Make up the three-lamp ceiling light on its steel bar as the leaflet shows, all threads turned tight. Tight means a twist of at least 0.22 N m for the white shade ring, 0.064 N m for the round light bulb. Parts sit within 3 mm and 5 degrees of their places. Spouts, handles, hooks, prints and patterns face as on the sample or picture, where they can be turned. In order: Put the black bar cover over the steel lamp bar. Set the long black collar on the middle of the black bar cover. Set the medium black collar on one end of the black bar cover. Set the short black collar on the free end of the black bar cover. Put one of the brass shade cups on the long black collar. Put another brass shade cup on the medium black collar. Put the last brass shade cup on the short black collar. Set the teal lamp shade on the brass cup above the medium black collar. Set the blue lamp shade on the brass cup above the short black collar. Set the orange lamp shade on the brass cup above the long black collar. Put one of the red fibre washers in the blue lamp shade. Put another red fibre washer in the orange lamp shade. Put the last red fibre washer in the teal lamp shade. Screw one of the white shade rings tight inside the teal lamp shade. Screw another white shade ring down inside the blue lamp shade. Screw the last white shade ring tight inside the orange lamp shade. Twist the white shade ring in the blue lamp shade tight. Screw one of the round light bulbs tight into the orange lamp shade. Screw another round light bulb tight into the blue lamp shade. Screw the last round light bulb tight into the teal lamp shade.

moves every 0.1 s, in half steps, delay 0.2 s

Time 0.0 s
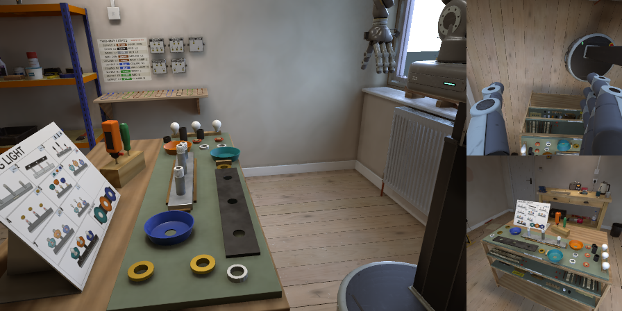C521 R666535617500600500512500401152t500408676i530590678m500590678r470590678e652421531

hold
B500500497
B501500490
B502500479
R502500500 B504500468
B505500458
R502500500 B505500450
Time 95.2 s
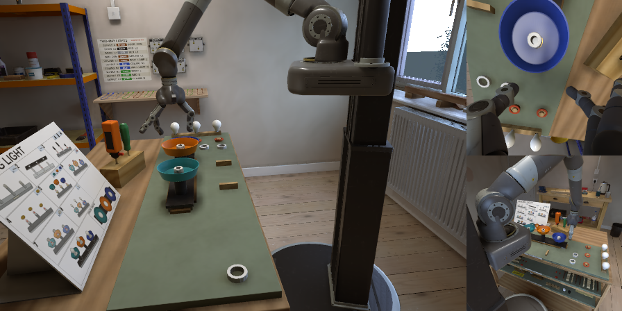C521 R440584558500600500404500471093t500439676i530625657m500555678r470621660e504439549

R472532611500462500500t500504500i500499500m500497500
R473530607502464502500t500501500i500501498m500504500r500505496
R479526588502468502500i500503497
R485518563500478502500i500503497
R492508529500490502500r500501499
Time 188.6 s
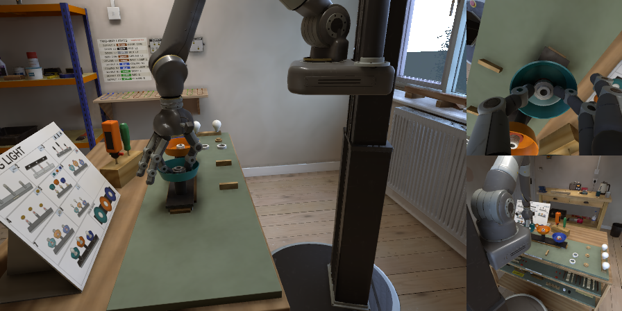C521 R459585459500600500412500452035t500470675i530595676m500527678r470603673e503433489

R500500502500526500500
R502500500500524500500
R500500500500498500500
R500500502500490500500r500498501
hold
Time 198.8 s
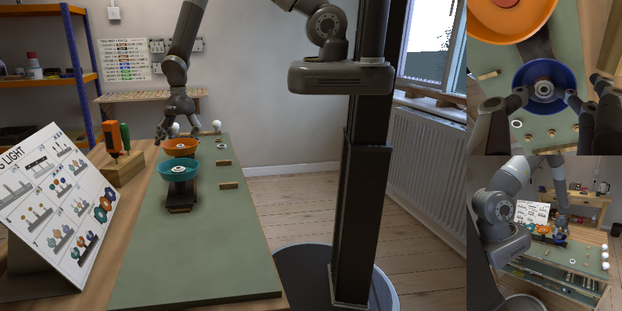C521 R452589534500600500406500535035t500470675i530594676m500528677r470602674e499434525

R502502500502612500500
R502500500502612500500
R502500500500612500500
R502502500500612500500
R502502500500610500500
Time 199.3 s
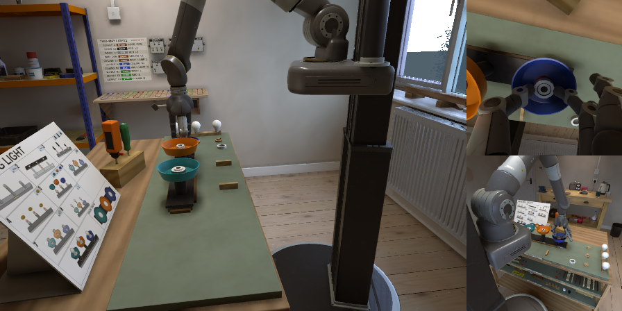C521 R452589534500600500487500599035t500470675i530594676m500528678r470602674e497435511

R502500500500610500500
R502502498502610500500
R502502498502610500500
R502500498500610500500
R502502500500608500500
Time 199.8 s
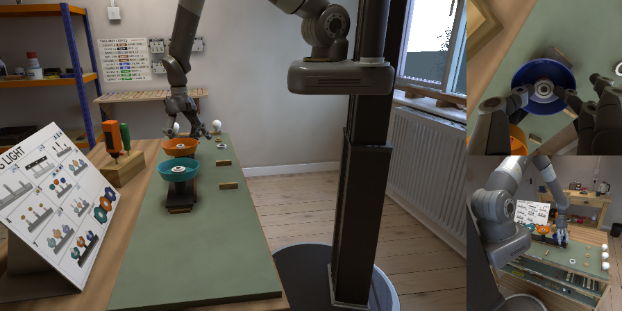C521 R452589534500600500582500558035t500469675i530594676m500527678r470602674e496439497

R500502500500596500500
R500500498500578498500
R502500500500544498500
R502502500500514500500
hold
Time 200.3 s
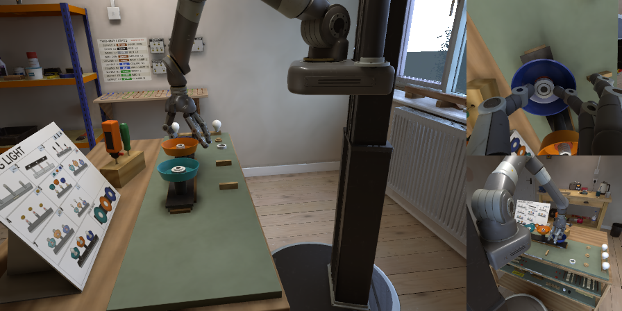C521 R452589534500600500594500467035t500469675i530594676m500527678r470602674e495447483

hold
R502500498500496500500t500510497m500486496r500505497
R502500500500492500500t500503499m500495499r500502499
R502502500500486498500t500499500m500501500r500501500
R502504502500472498500t500498500m500502500
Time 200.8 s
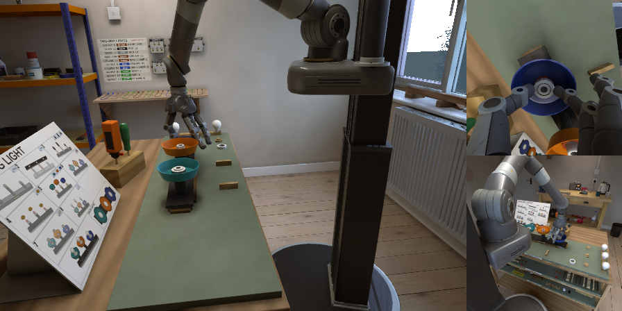C521 R452589534499600500592500462035t500469675i530594676m500527678r470602674e495447482

R500504502500444500500t500497500m500504500r500499500
R500502502500418500500r500498501
R500500502500400500500t500498500i500506498m500503500r500502499
R500498502500390500500r500501500
R500500502500386500500t500501500i500504498r500502499
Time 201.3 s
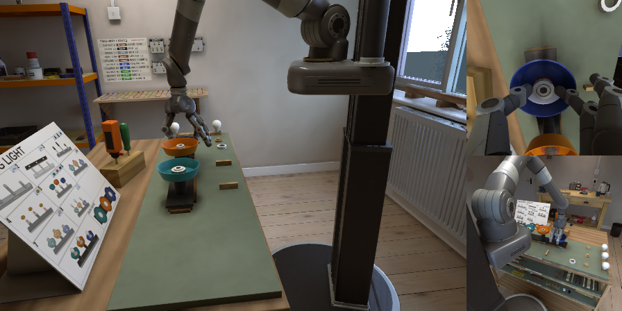C521 R452590534500600500600500503042t500465675i530594676m500531678r470601674e495444488

R498500500500384500500t500501500i500502498r500504498
R498498500498384500500t500501500i500509494m500501500r500509494
R500498500498386500500t500499500i500511494r500509494
R498500502500388500500i500512493r500509493
R500500500500386500500i500511493r500507494
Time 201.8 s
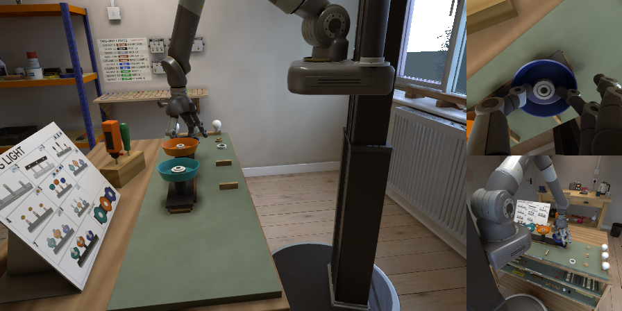C521 R452590534500600500542500591044t500465675i530602672m500533678r470607671e496438503

R500500498500386500500i500511492
R500500500500386500500i500509493r500507494
R500500500500386498500i500507494r500506495
R500500500500386498500i500505496r500514488
R500500500498386500500
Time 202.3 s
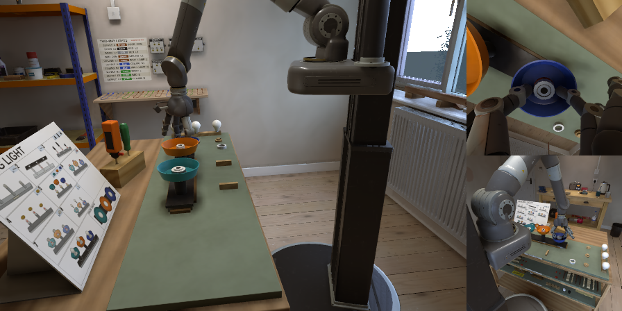C521 R452590534500600501437499578046t500464675i530620661m500533678r470612667e498435517

R500500500498386500500
R500500500500388500500r500505496
R500500498500390500500r500505496
R500500500500402500500
R502500502500422500500m500501500r500501498
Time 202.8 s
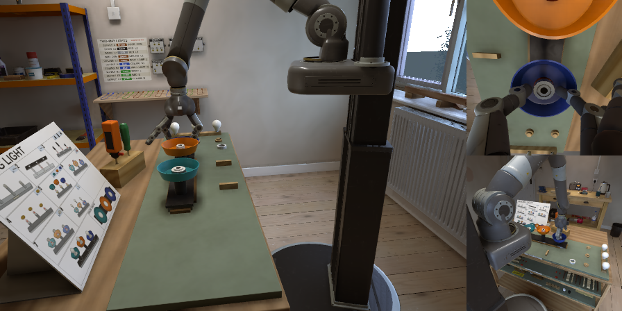C521 R452590534500600500402500478046t500464675i530625657m500533678r470622660e500434530

R502500500500456500500r500501499
R500500498r500503497
Rr500503497
Rr500504497
Rt500503500m500496500r500502498
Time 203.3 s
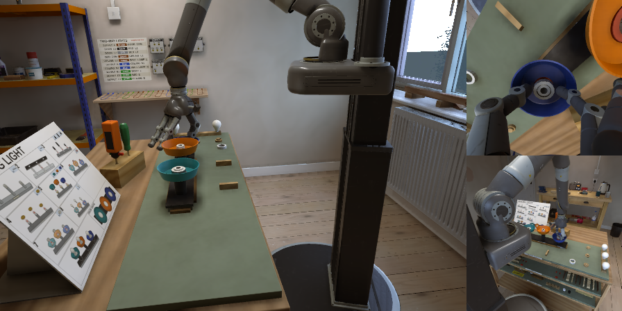C521 R452590534499600500431500427046t500464675i530625657m500534678r470622659e501435536

Rt500504500r500502498
R500500500500504500500m500495500
R500500500500510500500t500504500m500496500
R500500500500522500500t500499500m500496500
R500500500500560500500t500502500m500497499
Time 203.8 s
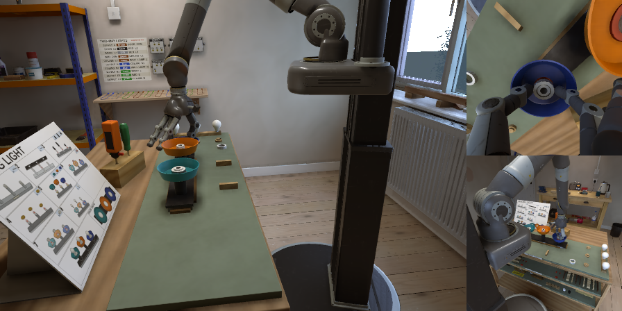C521 R452590534500600500429500429040t500467676i530625657m500530678r470624657e501435536

R500500500500596500500t500507498i500495504m500489497r500496504
R500500502500610500500t500512497i500493506m500482494r500493506
R500500502500612500500t500513496i500493506m500480493r500493506
R500498502500614500500t500513496i500492506m500480493r500492506
R500498502500614500500i500492506r500492506
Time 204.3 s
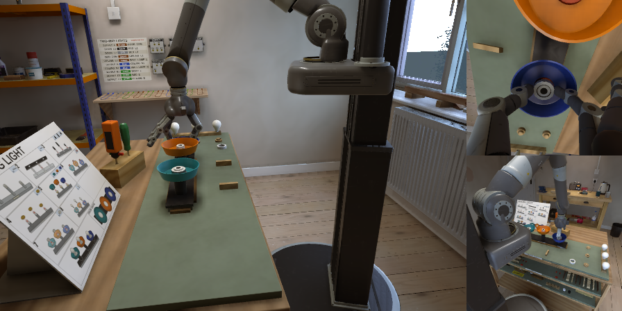C521 R452590534500600500401500487036t500468675i530621660m500528678r470621660e500434529

R502498502500612500500i500492506r500492506
R502498502500612500500i500492505r500492505
R502498502500614500500i500492505r500493505
R502498502500614500500i500492505r500495503
R502498500500612500500i500492505m500480494r500496502
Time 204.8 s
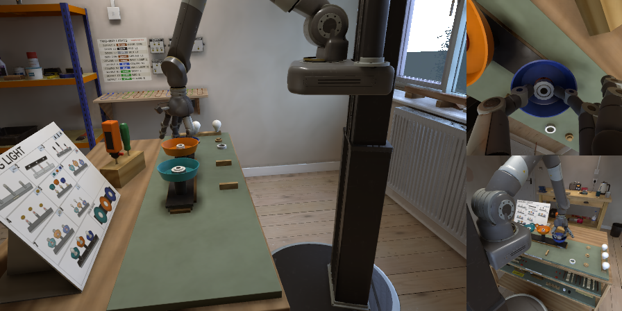C521 R452590534500600500443500582036t500469675i530609669m500528677r470609669e498435517

R502498500500612500500i500494503r500499500e495510454
R504498499500612500500i500497501r500498501
R504498499500612500500i500498501r500496502
R502498500500612500500i500497501
R502498498500612500500
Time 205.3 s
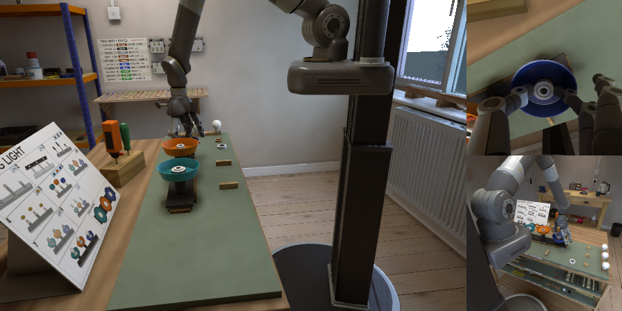C521 R452590534500600500548500588035t500469675i530599675m500527678r470604672e496438503

R502498498500614500500r500497501
R502498498500612500500
R500498498500596500500i500499500r500497501
R500498498500578500500r500497501
R500498498500544500500
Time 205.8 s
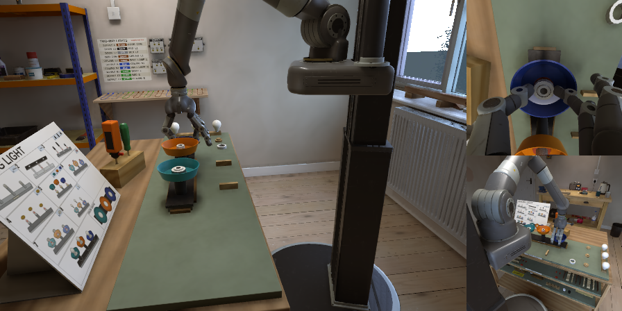C521 R452590534500600500600500497035t500469675i530596676m500527678r470598675e495445487

R500498500500512500500
R500498500500500500500
hold
Rt500510497m500485495
R500498498500498500500t500503499m500495499
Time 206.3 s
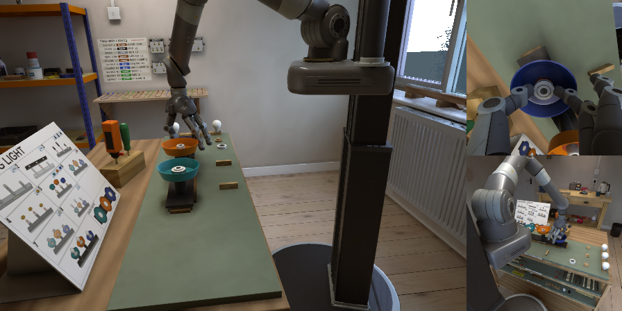C521 R452590534500600500592500461035t500469675i530595676m500527678r470595676e495448482

R500498498500494500500t500499500m500501500
R500498498500484500500t500498500m500502500
R500500500500472500500t500497500m500503500
R502500502500446500500t500497500
R500500502500420502500m500502500
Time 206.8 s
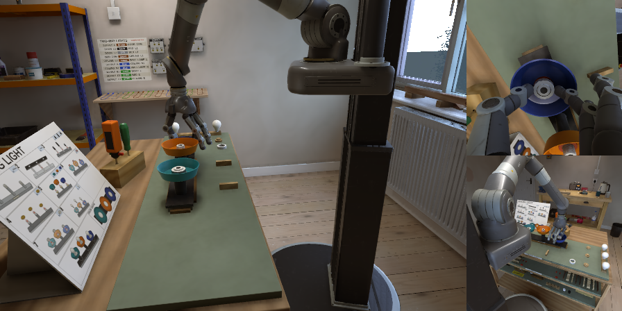C521 R452590534500600500595500470040t500467675i530595676m500530678r470595676e495448483

R500498502500400502500t500499500i500512494m500503500r500512494
R502498502500388500500i500519490r500519490
R500500502500386500500i500519489r500519489
R498500502500386500500i500513492r500512492
R500500500500386500500
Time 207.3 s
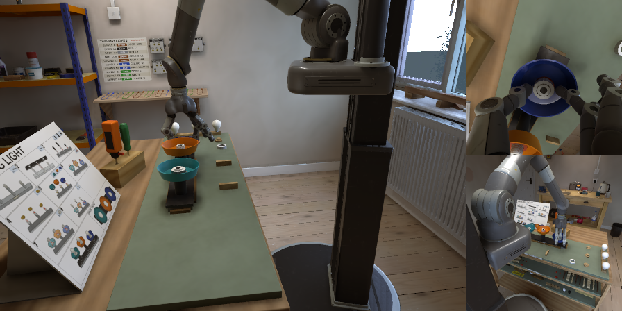C521 R452590534500600500584500554045t500465675i530609669m500533678r470609669e495441494

R500500500500386500500
R500500500500386500500i500501499
R500500500500386500500i500499500
R500500500500386498500i500501499r500502498
R498498500500386498500i500501499
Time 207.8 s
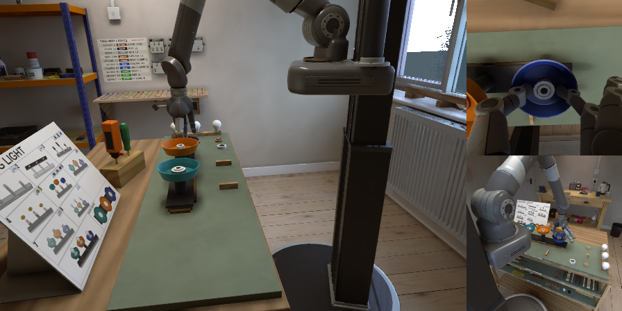C521 R452590534500600500488500599046t500465675i530617663m500533678r470617663e497436509

R498498500498386500500i500506495r500503498
R500500500498386500500
R502500500500388500500i500507494r500502498
R500500500500388500500
R500500500500386500500
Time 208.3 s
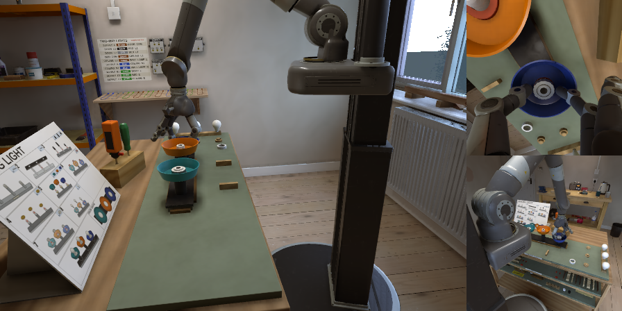C521 R452590534500600500406500533046t500465675i530616664m500533678r470621660e499434522

R500500500500388498500i500505495r500502498
R502500500500402498500i500502498r500502498
R500500498500422500500i500502498r500502498
R500500500500458500500i500502498r500503497
R500502500500488500500i500504497r500505496
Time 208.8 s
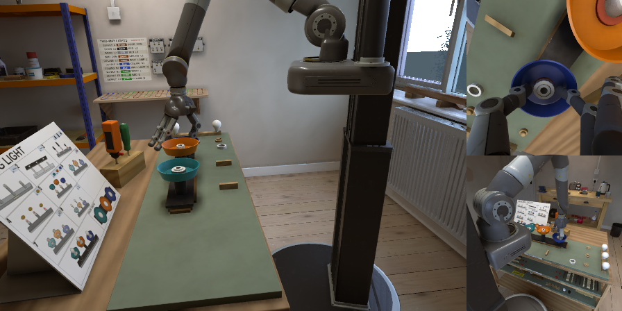C521 R452590534500600500423500436046t500465675i530616665m500533678r470615665e501435534

Ri500505496r500506495
hold
Rt500503501i500508493m500496500r500510492
R500498500500502500500t500504501m500495500
R500498500500504500500t500504500m500495500
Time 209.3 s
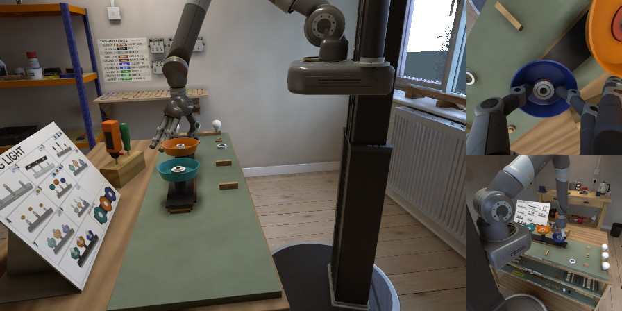C521 R452590534500600500431500428046t500465675i530617664m500533678r470615665e501435536

R500500500500510500500t500502500m500495500
R500500500500524500500t500503499m500496499
R500500500500560500500t500509498i500499500m500489497r500499501
R500500500500596500500t500514496i500495504m500482494r500495504
R500500500500610500500t500514496i500492506m500480493r500491507
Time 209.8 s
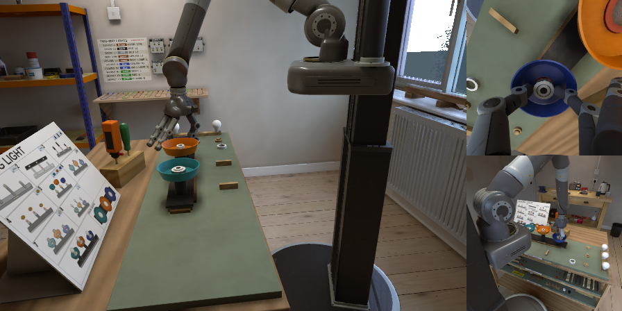C521 R452590534500600500420500440038t500467676i530622660m500528678r470622659e501435535

R500500500500612500500t500515496i500494505m500479493r500491507
R500500500500614500500t500514496i500496503r500492506
R500498500500614500500i500498501r500492505
R500498500500612500500r500494504
R500500500500612500500r500494503
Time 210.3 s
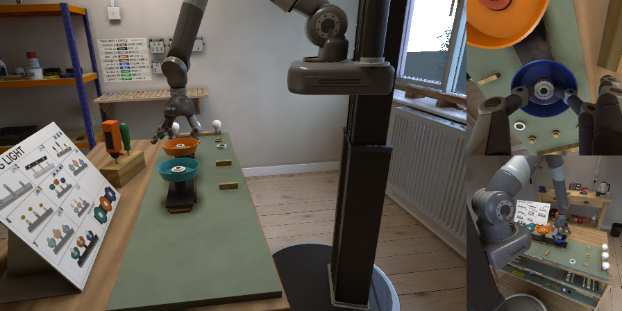C521 R452590534500600500414500551035t500469676i530610669m500527678r470610669e498434522

R502500500500612500500i500496502r500494503
R502498500500614500500i500494503r500495503
R502498500500614500500i500494503r500494503
R502500500500612500500i500494503
R502500500500612500500i500494503
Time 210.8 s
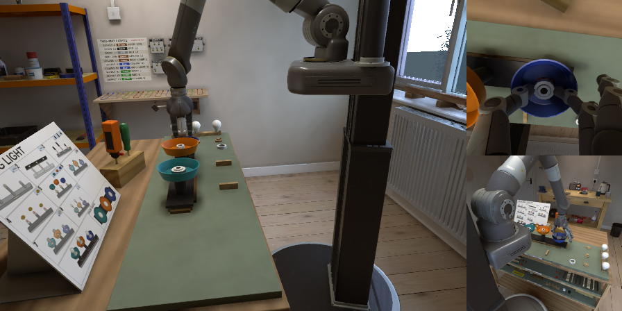C521 R452590534500600500496500600035t500469676i530604672m500527678r470602673e497436511

R502498500500612500500i500494503r500497501e494516448
R502498500500612498500
R502500500500612498500i500497501r500497501
R502498500502612500500
R502498498502610500500
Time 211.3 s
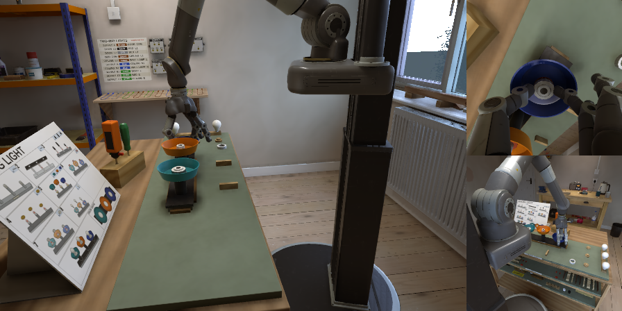C521 R452590534500600499587500550035t500469676i530596676m500527678r470596676e495440497

R500500498500598500500
R500498500500578500500
R500498500500544500500
hold
hold
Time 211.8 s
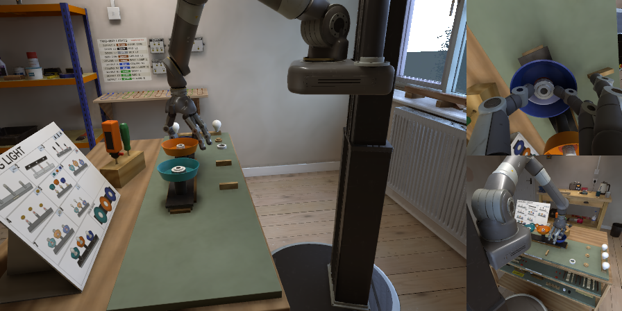C521 R452590534500600500593500463035t500469676i530595676m500527678r470595676e494448483

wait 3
R502498500
hold
hold
Rt500507498m500489497
R502496500500496500500t500501500m500499500
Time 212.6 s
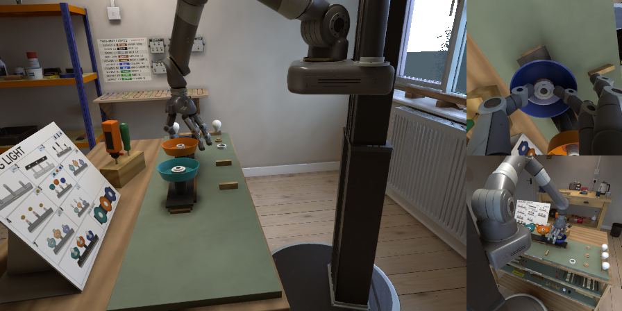C521 R452590534500600500592500462035t500469676i530595676m500527678r470595676e494449482

R500496500500486500500t500498500m500501500
R500496500500472500500t500498500m500503500
R502496500500446500500t500497500m500503500e504476530
R502496502500418500500t500497500m500503500
R500498502500398500500t500497500
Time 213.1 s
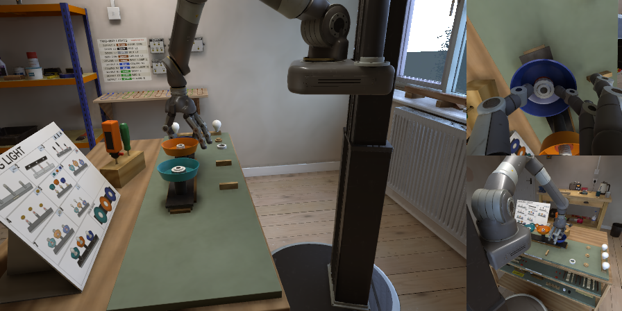C521 R452590534500600500598500478040t500466676i530595676m500530678r470595676e495447483

R498498502500390500500t500499500i500509496m500502500r500509496
R498500500500386500500i500517491r500517491
R500500500500386500500i500517490m500501500r500517490
R500498500500386500500i500516489r500516489
R500498500498386500500i500514489r500514489
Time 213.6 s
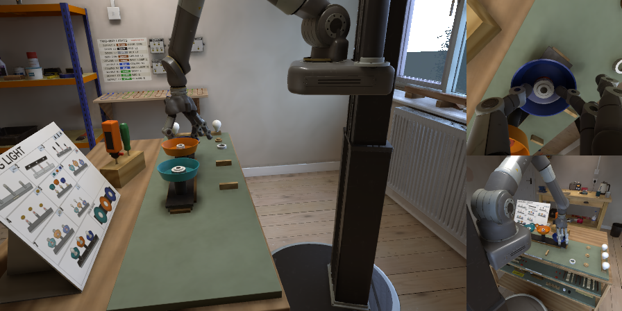C521 R452589534500600500570500572046t500464676i530607670m500533678r470606671e496440497

R500500500498386500500i500511492r500511492
R500500502500386500500r500507495
R498500500500386500500i500503498
R500500500500386500500
R500500500500386500500
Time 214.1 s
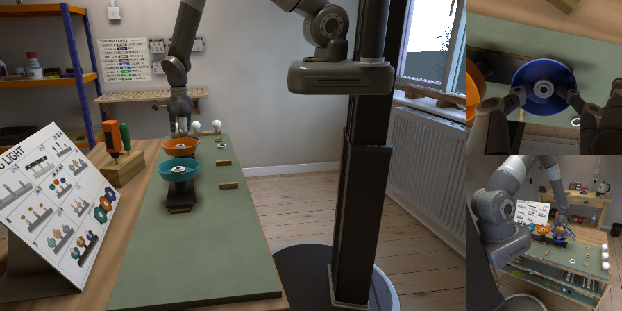C521 R452589534500600500466500594046t500464676i530624657m500533678r470624657e497435512

R500500500500386500500
R500500500500386498500
R500500500500388498500i500501499
R500500500500388500500r500500499
R500500500500390500500
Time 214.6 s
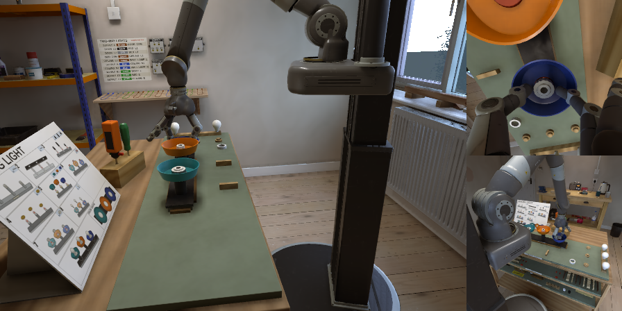C521 R452589534500600500401500511046t500464676i530624658m500533678r470624657e499434525

R502500498500402500500r500501499
R500502498500422500500
R500502500500456500500
hold
hold
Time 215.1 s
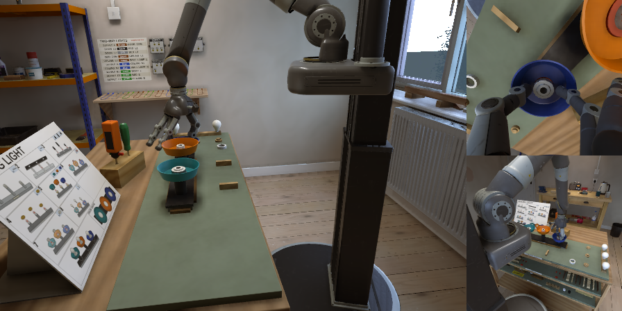C521 R452589534500600500430500429046t500464676i530623658m500533678r470625656e501435535

hold
hold
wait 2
R502502500
hold
R500500500
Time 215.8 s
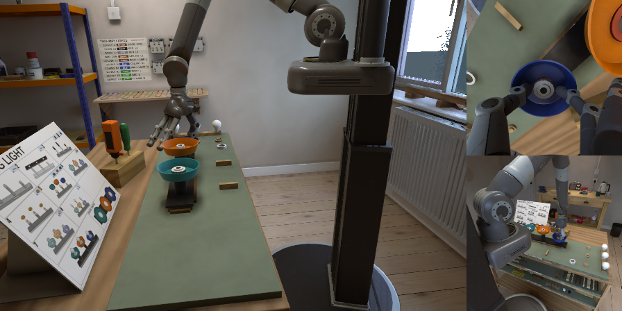C521 R452590534500600500431500428046t500464676i530623658m500533678r470625657e501435536

hold
Rt500505500m500495500
Rt500506500m500494500
R500502500500504500500
R500502500500510500500t500501500m500499500
R500502500500522500500t500505498i500500499m500491497r500497502
R500500500500558500500t500510497i500496503m500484495r500493506
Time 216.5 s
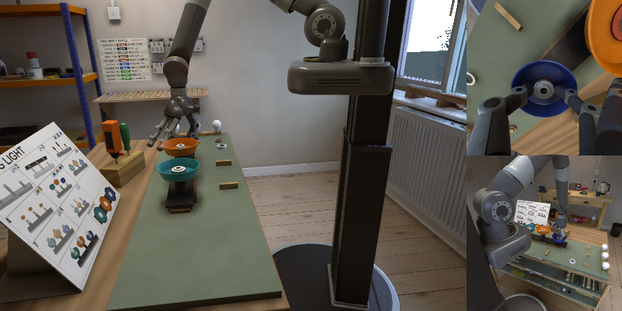C521 R452590534500600500430500429038t500468676i530623658m500529679r470625657e501435536

R500500500500596500500t500514496i500493506m500479493r500493506
R500500502500612500500i500493505r500492506
R500498502500614500500t500514496i500494504m500479493r500492506
R500498502500614500500i500495503r500492506
R500500502500612500500i500492505r500492505
